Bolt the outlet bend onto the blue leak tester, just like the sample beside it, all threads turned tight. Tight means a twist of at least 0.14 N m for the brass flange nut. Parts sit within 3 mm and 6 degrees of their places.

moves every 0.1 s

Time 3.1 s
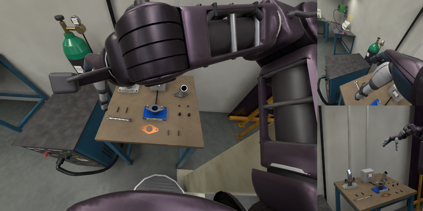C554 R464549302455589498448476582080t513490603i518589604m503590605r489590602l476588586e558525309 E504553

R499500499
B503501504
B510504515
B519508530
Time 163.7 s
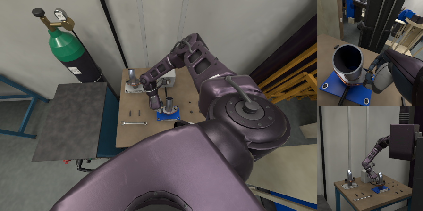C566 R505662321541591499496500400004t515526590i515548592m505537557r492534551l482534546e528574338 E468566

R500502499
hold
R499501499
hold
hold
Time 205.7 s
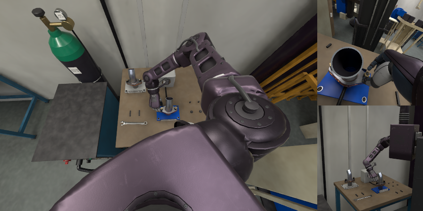C566 R504661321534594495486500401011t512522605i513556605m505537563r492534555l482533550e534574338 E468566

R497490499500498500500
R493486499501495500500
R489485499501492500500
R488486498500490500500
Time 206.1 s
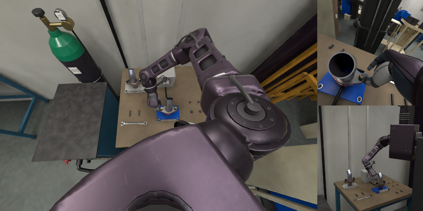C566 R501656321534594498494500400011t513522605i513556605m505537563r492534555l482533550e532571339 E468566

R489488499500491500500
R492491499500493499500
R495494499500496499500
R497497499500498500500
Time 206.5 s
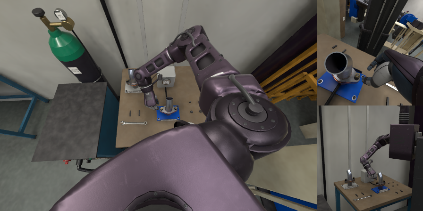C566 R499653321535594501502500400011t513522605i513556605m505537563r492534555l482533550e529569340 E468566

hold
hold
hold
R504505498
R509510498
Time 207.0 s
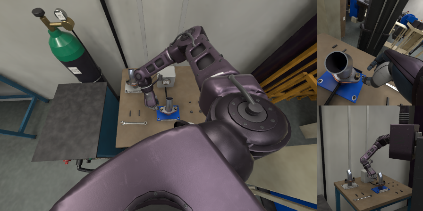C566 R499654321535594501503500400011t513522605i513556605m505537563r492534555l482533550e529569340 E468566

R512513498e504505499
R512514498
R509513498500500500500
R506512499
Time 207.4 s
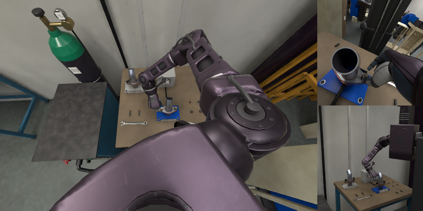C566 R504659321535594501503500400011t513522605i513556605m505537563r492534555l482533550e530572339 E468566

R503509499
R500507498
R499504499
hold
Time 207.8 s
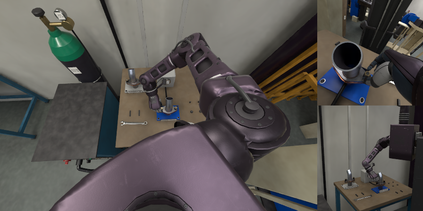C566 R504662321535594501503500400011t513522605i513556605m505537563r492534555l482533550e530574338 E468566

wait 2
Rt500506500i500495500
hold
Rt500506500i500495500
Rt500501500i500495500
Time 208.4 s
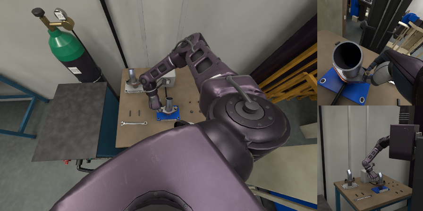C566 R504662321534594501503500400005t513526605i513551605m505537563r492534555l482533550e530574338 E468566

Ri501495500
Rt500504499i500498499
Rt501515495i502489495m500500498r500500499l500500499
Rt503526490i504479490m500500497r500500497l501500498
